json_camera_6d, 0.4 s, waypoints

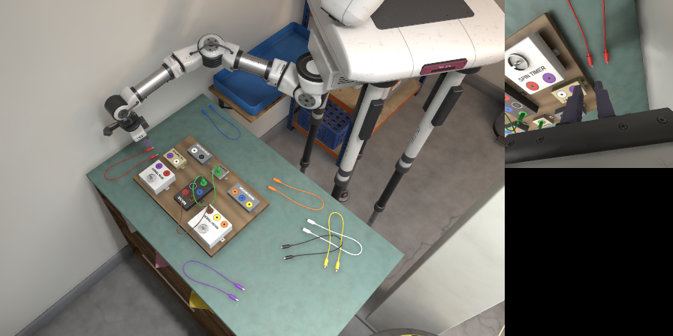R -392 -100 1549, 18 42 89, -53 -72 45, 20. Base. Camera 1385, 2 -54 -84
{"arm": {"position": [-0.392, -0.100, 1.549], "rotation": [-0.827, 0.554, -0.096, -0.534, -0.718, 0.446], "gripper": 0.020}, "base": [0.000, 0.000, 0.000]}

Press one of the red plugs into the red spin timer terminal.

{"arm": {"position": [-0.389, -0.069, 1.621], "rotation": [-0.822, 0.564, -0.078, -0.535, -0.718, 0.446], "gripper": 0.020}, "base": [0.000, 0.000, 0.000]}
